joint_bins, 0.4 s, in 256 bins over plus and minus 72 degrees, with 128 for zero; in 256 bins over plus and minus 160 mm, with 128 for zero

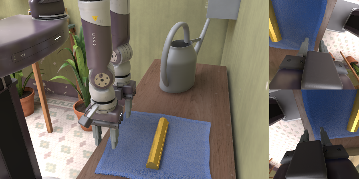R joints -20 47 37 94 -2 2 -68, 360 -82 47, -1 -1 -100, 100 0 -1, 41. L joints -21 51 29 100 -1 -1 -68, 359 76 49, 0 0 -100, -100 1 0, 39. Torso joints 829. Base. Camera 580 -577 518, -23 85 -48, 97 25 -1

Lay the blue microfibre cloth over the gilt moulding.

127 136 131 120 126 125 130 111 128 138 129 119 128 126 128 105 128 128 128 128
